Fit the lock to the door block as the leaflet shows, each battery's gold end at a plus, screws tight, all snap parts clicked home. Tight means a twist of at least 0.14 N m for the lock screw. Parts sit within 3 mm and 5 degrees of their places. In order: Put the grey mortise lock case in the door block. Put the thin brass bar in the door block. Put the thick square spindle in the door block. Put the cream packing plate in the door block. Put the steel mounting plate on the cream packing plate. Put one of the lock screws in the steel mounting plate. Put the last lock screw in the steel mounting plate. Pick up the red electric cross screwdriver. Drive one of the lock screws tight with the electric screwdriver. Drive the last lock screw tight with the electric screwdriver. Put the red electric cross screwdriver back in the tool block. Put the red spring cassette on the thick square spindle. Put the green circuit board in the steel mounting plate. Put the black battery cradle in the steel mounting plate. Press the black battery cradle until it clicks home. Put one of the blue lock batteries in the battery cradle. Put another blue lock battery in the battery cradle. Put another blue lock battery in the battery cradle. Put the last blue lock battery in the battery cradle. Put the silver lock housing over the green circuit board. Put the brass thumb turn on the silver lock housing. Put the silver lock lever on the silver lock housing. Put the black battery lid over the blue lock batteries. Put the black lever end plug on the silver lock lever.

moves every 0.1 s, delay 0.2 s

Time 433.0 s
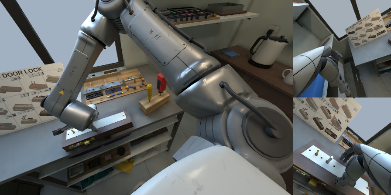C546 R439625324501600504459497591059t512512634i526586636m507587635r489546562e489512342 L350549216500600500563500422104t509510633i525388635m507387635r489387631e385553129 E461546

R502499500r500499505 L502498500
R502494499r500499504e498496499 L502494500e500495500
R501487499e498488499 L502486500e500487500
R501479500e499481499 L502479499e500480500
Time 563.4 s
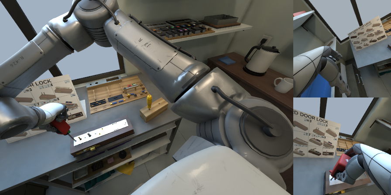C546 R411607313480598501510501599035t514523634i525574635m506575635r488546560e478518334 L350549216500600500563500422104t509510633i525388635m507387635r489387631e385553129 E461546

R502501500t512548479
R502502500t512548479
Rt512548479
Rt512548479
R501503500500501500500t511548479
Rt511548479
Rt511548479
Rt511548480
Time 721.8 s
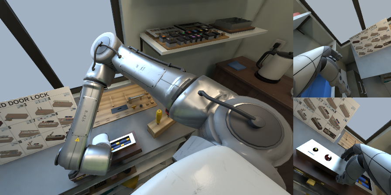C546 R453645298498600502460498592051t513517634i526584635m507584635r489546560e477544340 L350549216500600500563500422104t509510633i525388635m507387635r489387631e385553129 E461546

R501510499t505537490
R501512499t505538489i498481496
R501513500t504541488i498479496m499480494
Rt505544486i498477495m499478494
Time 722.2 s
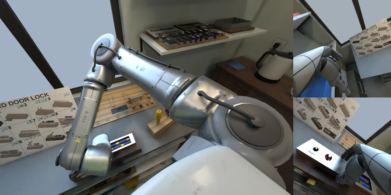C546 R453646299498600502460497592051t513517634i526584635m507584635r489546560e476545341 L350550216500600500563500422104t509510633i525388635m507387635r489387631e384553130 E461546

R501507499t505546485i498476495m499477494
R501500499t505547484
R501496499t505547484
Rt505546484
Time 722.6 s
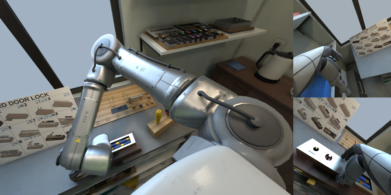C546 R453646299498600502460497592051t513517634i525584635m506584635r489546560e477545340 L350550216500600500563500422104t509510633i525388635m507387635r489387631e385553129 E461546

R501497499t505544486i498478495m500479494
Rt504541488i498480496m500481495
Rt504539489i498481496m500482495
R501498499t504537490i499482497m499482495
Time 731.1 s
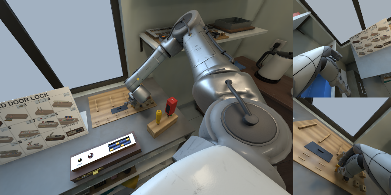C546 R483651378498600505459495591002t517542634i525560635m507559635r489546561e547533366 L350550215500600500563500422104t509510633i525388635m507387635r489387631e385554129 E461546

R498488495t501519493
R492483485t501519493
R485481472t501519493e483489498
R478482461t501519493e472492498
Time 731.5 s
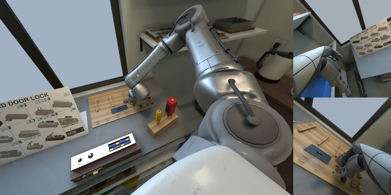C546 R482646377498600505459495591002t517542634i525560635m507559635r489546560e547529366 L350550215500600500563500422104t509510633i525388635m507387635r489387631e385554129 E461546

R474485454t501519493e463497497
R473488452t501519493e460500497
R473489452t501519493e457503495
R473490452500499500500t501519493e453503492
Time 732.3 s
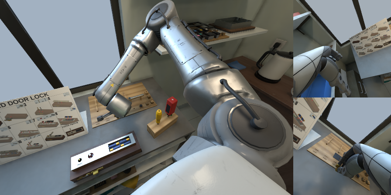C546 R460634340498600505459494591002t517542634i525560635m507559635r489546560e513528360 L350549215500600500563500422104t509510633i525388635m507387635r489387631e385553129 E461546

R473493452t501519493e452505478
R473493452t501519492
R473493452t501519492i499490496
R474494451500499500500t501519492
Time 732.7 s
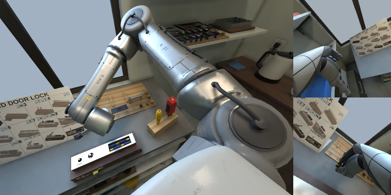C546 R448631319498600505458495591002t517542634i525560635m507559635r489546560e493531351 L350549216500600500563500422104t509510633i525388635m507387635r489387631e385553129 E461546

R474495452t501518493
R474497453t501519493i498491497
R478499460t501519493
R484502469t501519493
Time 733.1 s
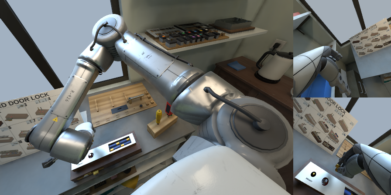C546 R437629299498600505458495590002t517542634i526560635m508559635r489546560e476534337 L350550216500600500563500422104t509510633i525388635m507387635r489387631e385553129 E461546

R490505481499499501500t501519492
R496508492t501519492
R500507499t501519492
Rt501519493
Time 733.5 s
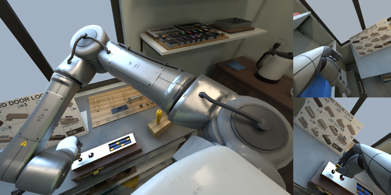C546 R430631288498600505457495590002t517542634i526560635m508559635r489546560e469538330 L350550216500600500563500422104t509510633i525388635m507387635r489387631e385553130 E461546

Rt501519493
Rt501519493
Rt501519492
R502501500501500500500t501519492
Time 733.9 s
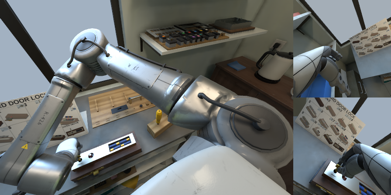C546 R430632288498600504457495590002t517542634i526560635m507559635r489546560e469539330 L350550216500600500563500422104t509510633i525388635m507387635r489387631e385553129 E461546

R503503500503500501500t501519492
R502505500t501519493
R502506500t501519493
R502507500t501519493
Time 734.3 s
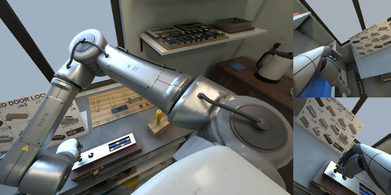C546 R430633288497600507457493590002t517542634i526560635m508559635r489546560e468540329 L350550216500600500563500422104t509510633i525388635m507387635r489387631e385553129 E461546

R502506500t501519493
R501504500t501519493
Rt501519493
Rt501519493m498490495
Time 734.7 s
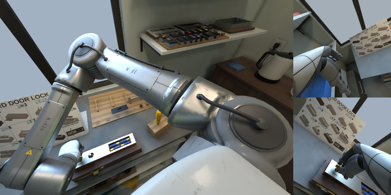C546 R430636288497600507457492590002t517542634i526560635m508559635r489546560e467541329 L350550216500600500563500422104t509510633i525388635m507387635r489387631e385553129 E461546

Rt501518493
Rt501518493m499490495
R502501500t501518493
R503501500t501518493
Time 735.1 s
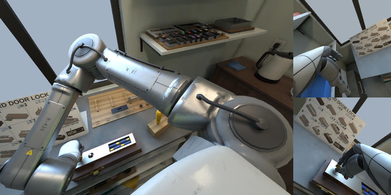C546 R430636288497600507457492590001t517542634i526560636m506559635r489546560e467541329 L350550216500600500563500422104t509510633i525388635m507387635r489387631e385553129 E461546

R503500501t501518493
R502500502t501518493i497490496
R501500502t501518493
R500500501t501518493
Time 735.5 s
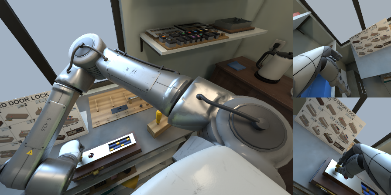C546 R430636288497600507457492590001t517542634i526560636m507559635r489546560e468541329 L350550216500600500563500422104t509510633i525388635m507387635r489387631e385553129 E461546

R499500500t501518493
R499500498t501518493
R499500497t501518493
R501499497t501518493
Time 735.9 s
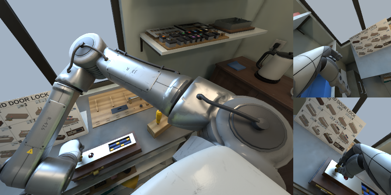C546 R430636288497600507457492590002t517542634i525560636m507559635r489546560e467541329 L350550216500600500563500422104t509510633i525388635m507387635r489387631e385553129 E461546

R503499497t501518493
R504499498t501518493m499491496
R504499499t501519493
R504499500t501519493
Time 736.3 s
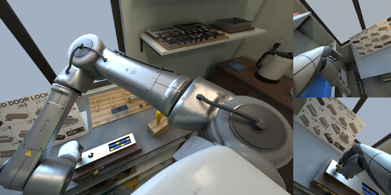C546 R430636287497600507457492590002t517542634i525560636m507559635r489546560e467542328 L350550216500600500563500422104t509510633i525388635m507387635r489387631e385553129 E461546

R504499501t501519493
R503499502t501519493
R502499502t501519493
R500500501t501519493
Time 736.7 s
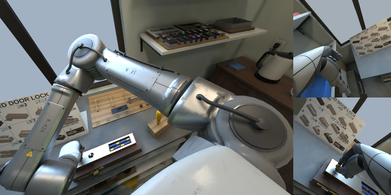C546 R431636288497600507457492590002t517541634i525560635m507559635r489546560e467541328 L350550216500600500563500422104t509510633i525388635m507387635r489387631e385553129 E461546

R499501500t501519493
Rt501519493
Rt501519493
Rt501519493
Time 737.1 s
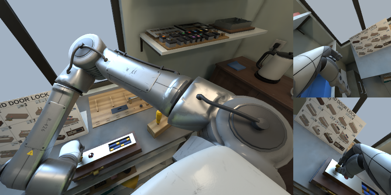C546 R430637288497600507457492590002t517541634i525560635m507559635r489546560e467542328 L350550216500600500563500422104t509510633i525388635m507387635r489387631e385553129 E461546

Rt501519493
R501501500t501519493
R501505500501499500500t501519493
R502509499t501519493
R502510499t500519493
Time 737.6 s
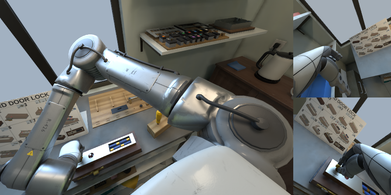C546 R430638288497600507456492590002t517541634i525560635m507559635r489546560e467542328 L350550216500600500563500422104t509510633i525388635m507387635r489387631e385553129 E461546

R502512500t500519493
R502510500499500500500t500518493
R502506500t502519493
R501500500t502518493
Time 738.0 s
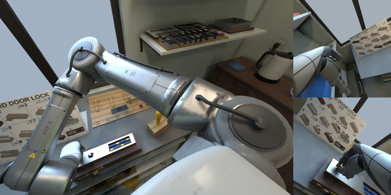C546 R429639288496600508456491589001t517542634i525560635m507559635r489546560e466543328 L350550216500600500563500422104t509510633i525388635m507387635r489387631e385553130 E461546

R501496500t502518493
R501496499t502519493
Rt502519493
Rt502519492
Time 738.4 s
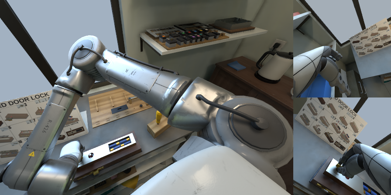C546 R430638288497600507456492590002t517542634i525560636m507559635r489546560e467542328 L350550216500600500563500422104t509510633i525388635m507387635r489387631e385553129 E461546

Rt502519493
R502499500t502519493m499490495
Rt502519493
Rt502519493
Rt502519493
Rt502519493
Rt502519492
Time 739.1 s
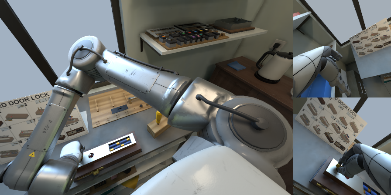C546 R430638288497600507456492590002t517542634i526561636m507559636r489546560e467542328 L350550216500600500563500422104t509510633i525388635m507387635r489387631e385553129 E461546

Rt502519492
Rt502519492
Rt501515494i499492497m500492496
Rt500506498i500497499m500497498
Rt500499500i500501500m500501500
hold
Ri499501500m500501500
Rt500499500
Rt500498500i500502500m500502500
Rt499495500i500504500m500505500r500499503
Rr500499506
Rr500499506
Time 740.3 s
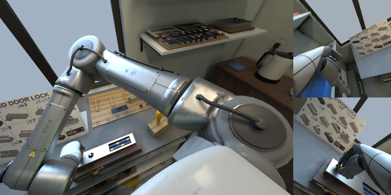C546 R430638288497600507456492590009t517538634i525564636m506563636r489546561e467542328 L350550216500600500563500422104t509510633i525388635m507387635r489387631e385553129 E461546

R501498500r500499506
R501489499i501500499r500499505
R501479499m500500499r500499504
R501482500r500499502
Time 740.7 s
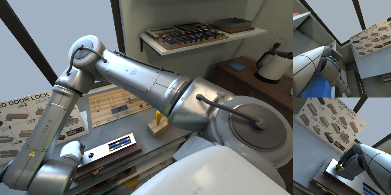C546 R430637288497600507456492590015t516535634i525567636m506566636r489544569e467541328 L350550216500600500563500422104t509510633i525388635m507387635r489387631e385553129 E461546

hold
hold
hold
R504497505t499496500i500504500m500504500
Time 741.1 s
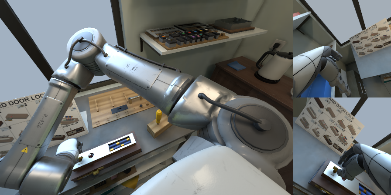C546 R430632288497600507456492590015t516535634i526567635m506566635r489543571e468538329 L350550216500600500563500422104t509510633i525388635m507387635r489387631e385553129 E461546

R507494511t499493500i500506500m500506500
R511494521
R516496529
R520497539t500499500
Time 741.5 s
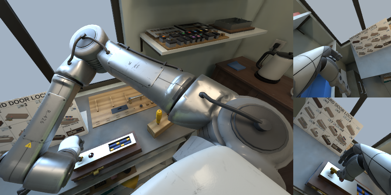C546 R432631293497600507456492589026t515529634i526572635m506572635r489543571e471536333 L350550216500600500563500422104t509510633i525388635m507387635r489387631e385553129 E461546

R523498546499501499500
R525500549
R525501549
R525501549500501500500
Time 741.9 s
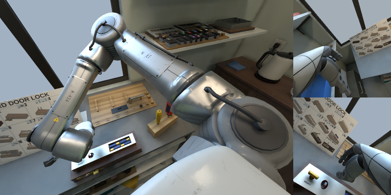C546 R441630311497600506457493590028t515528634i526572635m506572635r489543571e486531346 L350550216500600500563500422104t509510633i525388635m507387635r489387631e385553129 E461546

R524501548499501500500
R525502548
R525503549
R525503549500501500500
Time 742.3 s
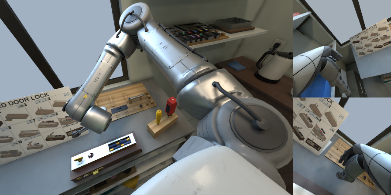C546 R451631331498600505457494590028t515528634i526572635m506572635r489543571e505527357 L350550216500600500563500422104t509510633i525388635m507387635r489387631e385554129 E461546

R524503549
R524503549500501500500
R524504549499501500500
R525504549
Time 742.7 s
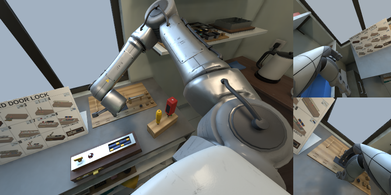C546 R460633352498600505458495591028t515528634i526572635m506572635r489543571e525525363 L350550215500600500563500422104t509510633i525388635m507387635r489387631e385554129 E461546

R525505548e534496503
R525505548500501500500
R524506548
R523507547
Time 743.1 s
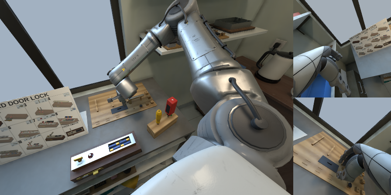C546 R470636373498600503459496591028t515528634i526572635m506572635r489543571e540523364 L350549215500600500563500422104t509510633i525388635m507387635r489387631e385554129 E461546

R522509543500500500500
R518508534
R513509523500501500500
R506509512
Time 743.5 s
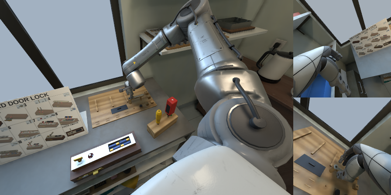C546 R479639391499600503459497591028t515528634i526572635m506572635r489543571e549525365 L350549215500600500563500422104t509510633i525388635m507387635r489387631e385554129 E461546

R502509504
hold
R501501499
hold
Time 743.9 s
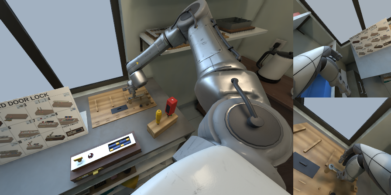C546 R480643394499600503460497591028t515528634i526572635m506572635r489543571e549528365 L350550215500600500563500422104t509510633i525388635m507387635r489387631e385554129 E461546

hold
R501503499
R501506499499500500500
R501509499
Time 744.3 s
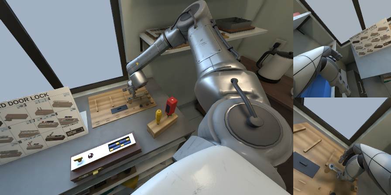C546 R480643394499600503460497592028t515528634i526572635m506572635r489543571e549528366 L350549215500600500563500422104t509510633i525388635m507387635r489387631e385554129 E461546

R501511500e493508502
R501512500e492509502
R501512499e494511502
R501509499e496507501
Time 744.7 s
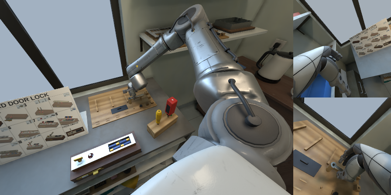C546 R480648394499600502460498592028t515528634i526572635m506572635r489543571e547531366 L350550215500600500563500422104t509510633i525388635m507387635r489387631e385554129 E461546

R502505500
R502502500
hold
hold
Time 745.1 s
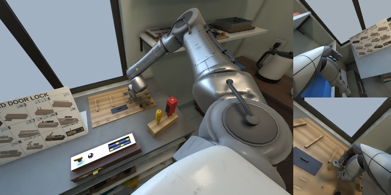C546 R480651394499600502460498591028t515528634i526572635m506572635r489543571e546533366 L350549215500600500563500422104t509510633i525388635m507387635r489387631e385553129 E461546

Rt500502500m500499500
Rt501505500i500496500m500496500
hold
Rt501504500i500496500m500496500
Rt501503500i500496500m500496500
Rt501503500i500496500m500496500
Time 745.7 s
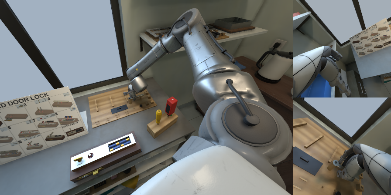C546 R480651394499600502460498592020t516533634i526569635m506569635r489543571e546533366 L350549215500600500563500422104t509510633i525388635m507387635r489387631e385553129 E461546

Rt501503500i500496500m500496500
Rt501503500i500496500m500501500
Ri499499499m500499499
Rt501511496i498496498m500494497r500500498
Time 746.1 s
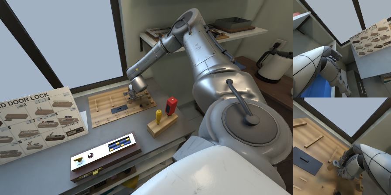C546 R480651394499600502460498592014t516535634i526565635m506566635r489543571e546533366 L350549215500600500563500422104t509510633i525388635m507387635r489387631e385553129 E461546

Rt502519493i498492497m500490496r500500497
Rt502521492i498490497m500490496r500500497
Rt502520493i499489497r500500497
Rt501520493m499490496r500500497
